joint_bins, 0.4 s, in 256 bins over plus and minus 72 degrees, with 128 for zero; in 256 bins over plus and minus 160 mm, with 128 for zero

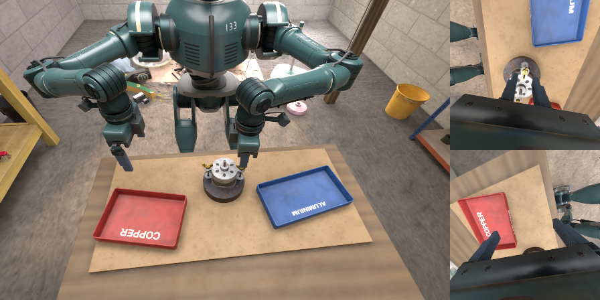R joints 78 51 -63 109 -92 109 -27, 433 -235 172, 0 -1 -100, -99 13 0, 110. L joints 93 23 -85 89 -87 96 -31, 478 62 159, 0 -1 -100, 99 -15 0, 30. Torso joints 343. Base. Camera 833 -47 633, -63 10 -77, 11 99 4

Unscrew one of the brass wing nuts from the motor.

128 128 128 128 128 128 128 255 128 128 128 128 128 128 128 69 128 128 128 128
